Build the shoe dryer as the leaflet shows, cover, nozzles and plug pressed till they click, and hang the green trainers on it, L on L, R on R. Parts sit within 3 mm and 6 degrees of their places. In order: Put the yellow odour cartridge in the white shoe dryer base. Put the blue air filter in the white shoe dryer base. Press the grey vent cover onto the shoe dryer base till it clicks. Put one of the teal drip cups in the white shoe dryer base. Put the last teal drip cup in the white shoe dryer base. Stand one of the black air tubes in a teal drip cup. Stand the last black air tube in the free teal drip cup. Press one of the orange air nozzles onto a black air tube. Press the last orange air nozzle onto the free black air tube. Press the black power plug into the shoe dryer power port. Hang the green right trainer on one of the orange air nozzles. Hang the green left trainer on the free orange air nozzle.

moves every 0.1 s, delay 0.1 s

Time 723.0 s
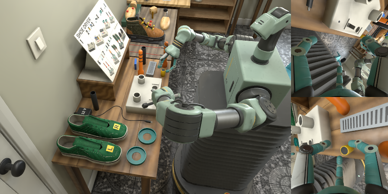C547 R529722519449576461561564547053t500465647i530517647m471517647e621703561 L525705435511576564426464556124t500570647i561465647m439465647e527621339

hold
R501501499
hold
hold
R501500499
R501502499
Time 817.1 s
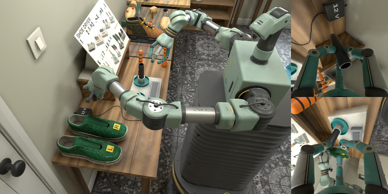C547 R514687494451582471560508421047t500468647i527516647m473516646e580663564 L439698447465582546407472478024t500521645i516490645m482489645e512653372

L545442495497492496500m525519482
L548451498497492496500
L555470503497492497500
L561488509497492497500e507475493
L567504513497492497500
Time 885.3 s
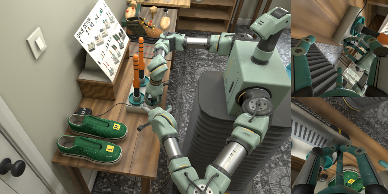C547 R511718444493600502490501400006t500490645i507504644m488508646e534669510 L514708415491567574417455531133t500575647i564463647m435463647e544668306

Lt500502500i502499500m498499500
Lt500505500i505498500m496498500
Lt500506500i506497500m495497500
Lt500505500m496498500
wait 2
Ri475492483
hold
Rt500511494i487496492m516488489 Lt500495500i496502500m504502500
Rt500499500i500499500m501500500
Rt500499500i501501500m499501500 Lt500496500i496502500m504502500
Rt500498500i502501500m498501500 Lt500497500i497502500m503502500
Rt500497499i502502499m497501499 Lt500495501i492504502m508505502
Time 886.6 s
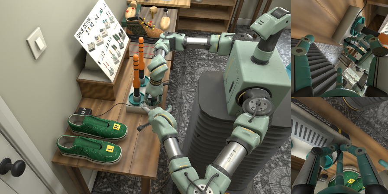C547 R511718444493600502490501400009t500488646i509505645m487509647e533668510 L514708415491567574417455531139t500578647i567461647m433461647e544668306

Rt500491500i508505500m493503499 Lt500499500i499501500m501501500
Rt500491501i509505501m493503500 Lt500495501i492505502m508505502
Rt500493501m496502501 Lt500486502i482511502m518510502
Rt500495501i504503502m498500501 Lt500499500i499500500m502501500
Ri502502501 Lt500506498i508495497m491495497
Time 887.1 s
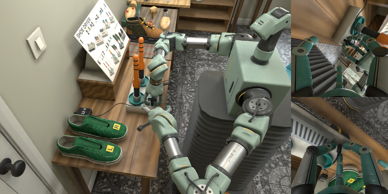C547 R511718443493600502490501400026t500480645i518510645m480512646e533668510 L514708415491567574417455531116t500569648i556468649m444468649e544668306

Rt500495502 Lm487492497
Rt500494502 Li507496498
Ri501500500
Rt500493502
hold
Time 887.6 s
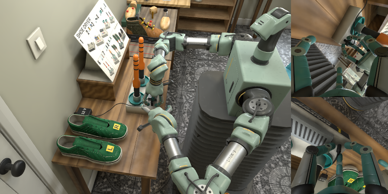C547 R511718443493600502490501400029t500479646i520512646m479512647e533668510 L514708415491567574417455531132t500575647i564463647m436463647e544668306

Rt500492503
L498498501498498500500
Rt500492503 L491498500495495501500
R501500503t500492502 L479498500490490503500
Rt500491502 L464498499484485505500
R501499503 L452498498480479507500
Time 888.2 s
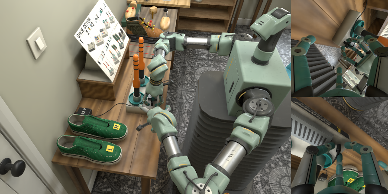C547 R511718443493600502490501400030t500478646i520512646m479512647e533668509 L511708414488570570416455530133t500575646i564463647m436463647e542667308

R501496503 L445497498478475510500
R502490503 L443497497479473512500
R502481503t500490503 L442496497479472514500e464477543
R504468506499501501500 L442497497481472516500
R505452512497503503500t500495501 L442498497482472518500
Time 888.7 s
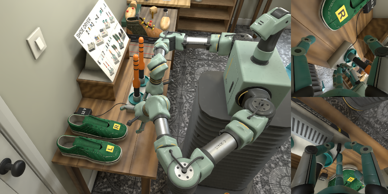C547 R511716443493600502490501400032t500474647i520512646m479512647e533667510 L488708413460582540414450515133t500575646i564463647m436463647e529661321

R507448521495505505500t500503499 L451503498484475518500
R508455530493506506500t500507498 L465512500487479516500e476486547
R509466537492507507500 L480520502490483514500e480467547
R510475544490509508500t500504499 L484522501492487512500e483458549
R512483556488511509500 L482519498495492508500e489470536
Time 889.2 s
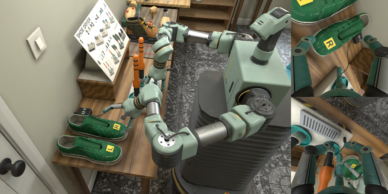C547 R513700450488599497485495401033t500474647i520512646m479512647e537658520 L470710412436576508424435501133t500575646i564463647m436463647e519653340

R514489567486512510500 L479513497497495504500
R516496575484513511500 L484508497
R517498577484513511500 L490504499
R517500578483513511500
R516501577483513511500
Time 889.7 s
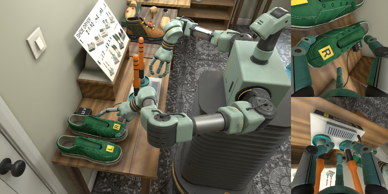C547 R518694477470593480471471409031t500476647i520512646m479512647e558667549 L462717411429570497430429497133t500575646i564463647m436463647e516646350

R516504576482513510500
R515509571483512509500
R513519561483511508500e604493532
R511528551484510508500e595477523
R509539541484509507500
